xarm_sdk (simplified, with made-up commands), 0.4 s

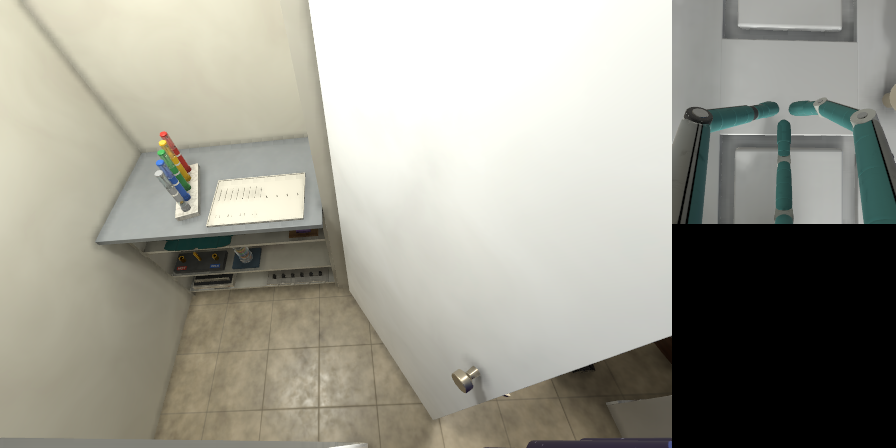R 591 111 150, 78 45 -43, -25 86 44, 13, tips 0 -13 200, 11 7 199, -11 6 200. Base. Camera 904 476 998, 6 -59 -81, -100 2 -9
arm.set_servo_cartesian([590.9, 111.4, 149.7, 134.0, 52.0, 157.1])
arm.set_gripper_position(62)
arm.move_thumb(0.0, -12.9, 199.6)
arm.move_index(10.8, 6.6, 199.4)
arm.move_middle(-11.2, 6.4, 199.8)
base.move(0.0, 0.0, 0.0)

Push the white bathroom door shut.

arm.set_servo_cartesian([615.6, 131.3, 148.8, 133.9, 52.4, 156.6])
arm.move_thumb(0.0, -12.5, 199.7)
arm.move_index(11.4, 7.2, 199.6)
arm.move_middle(-11.1, 6.3, 199.8)
base.move(0.0, -0.1, 0.0)
